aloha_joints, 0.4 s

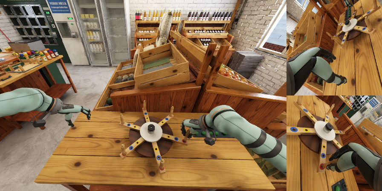R joints 32 59 -24 125 89 -91 41, 424 -203 953, -6 -4 -100, 76 64 -7, 8, tips 12 27 106, 18 47 105, 3 48 105. L joints 75 96 -78 113 125 -46 -14, 453 304 1011, 0 0 -100, -63 77 0, 58, tips 13 -3 105, 18 -75 105, 3 -75 105. Torso joints 271. Base. Head 1 32. Camera 134 2 1412, 79 1 -61, 1 -100 0
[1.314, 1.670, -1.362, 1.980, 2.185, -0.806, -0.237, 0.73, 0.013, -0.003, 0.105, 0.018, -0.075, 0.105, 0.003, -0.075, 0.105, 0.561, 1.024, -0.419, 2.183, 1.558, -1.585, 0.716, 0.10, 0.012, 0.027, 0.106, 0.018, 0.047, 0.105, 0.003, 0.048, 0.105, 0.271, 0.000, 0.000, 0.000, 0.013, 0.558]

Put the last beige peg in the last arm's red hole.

[1.314, 1.670, -1.362, 1.980, 2.186, -0.806, -0.238, 0.73, 0.013, -0.004, 0.105, 0.017, -0.075, 0.105, 0.003, -0.074, 0.106, 0.548, 1.015, -0.422, 2.178, 1.540, -1.575, 0.705, 0.00, 0.011, 0.039, 0.103, 0.017, 0.043, 0.104, 0.004, 0.040, 0.102, 0.271, 0.000, 0.000, 0.000, 0.013, 0.558]
